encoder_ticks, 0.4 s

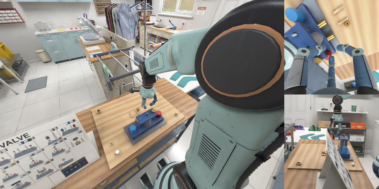R joints 12 -1 117 3 55 48, 354 -74 171, -1 0 -100, 48 -87 -1, 33, tips 0 -25 146, 21 12 147, -21 12 147. Torso joints 243. Base. Camera 43 165 634, 60 -39 -69, -55 -84 0
2186,2039,3378,2077,2678,2589,33,0,-25,146,21,12,147,-21,12,147,243,0,0,2048

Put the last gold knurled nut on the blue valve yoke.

2167,2092,3357,2067,2646,2183,33,0,-25,146,22,11,147,-21,12,147,243,0,0,2048
